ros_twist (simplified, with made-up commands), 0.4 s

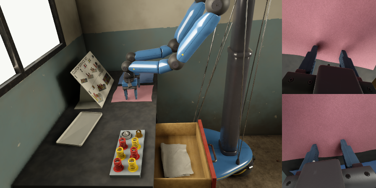R 579 -95 817, 0 0 -100, 100 0 0, 56. L 581 81 817, 0 0 -100, -100 0 0, 56. Base. Camera 340 1376 1545, 12 -87 -48, -99 -8 -9

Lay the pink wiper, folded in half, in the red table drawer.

right_twist: {linear: {x: -0.002, y: 0.000, z: -0.003}, angular: {x: 0.00, y: 0.00, z: 0.00}}
right_gripper: {position: 0.056}
left_twist: {linear: {x: 0.001, y: -0.001, z: -0.003}, angular: {x: 0.00, y: 0.00, z: 0.00}}
left_gripper: {position: 0.056}
cmd_vel: {linear: {x: 0.000, y: 0.000}, angular: {z: 0.000}}
